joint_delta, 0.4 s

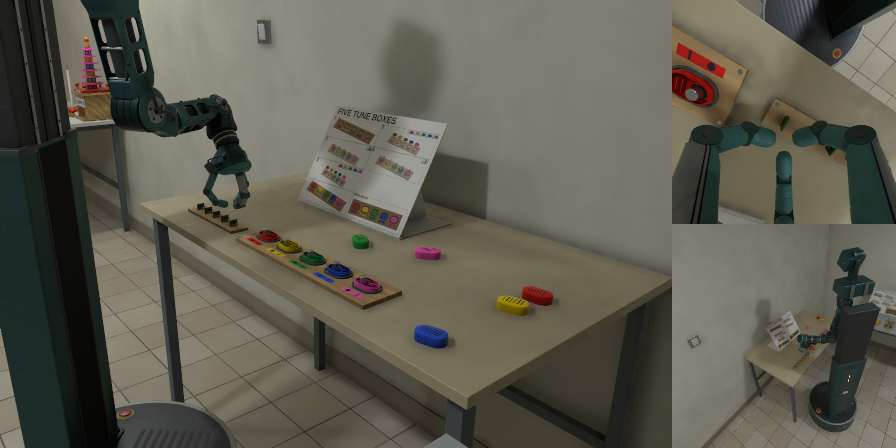R joints -69 4 86 -37 -107 -68, 242 241 57, 0 -1 -100, -66 75 -1, 22, tips 0 -19 136, 17 10 136, -17 10 136. Torso joints 810. Base. Camera 552 -1157 495, -4 95 -32, 100 4 0

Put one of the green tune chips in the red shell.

R491504481508506521499t500500500i500500500m500500500
